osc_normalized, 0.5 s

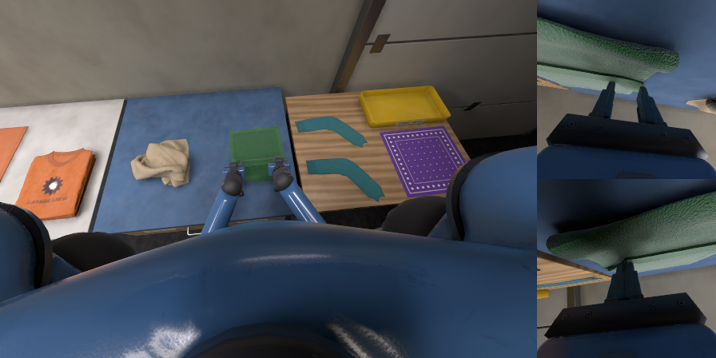R 510 -90 835, 77 1 -64, -1 100 0, 4. L 503 108 840, 76 1 -64, 0 100 1, 40. Base. Head -6 67. Camera 88 -6 1620, 38 -4 -92, -11 -99 0

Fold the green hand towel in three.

[0.000, 0.000, 0.000, 0.000, 0.000, 0.000, 0.99, 0.000, 0.000, -0.026, -0.015, -0.012, 0.014, 0.15, 0.000, 0.000, 0.000, 0.000, 0.000]
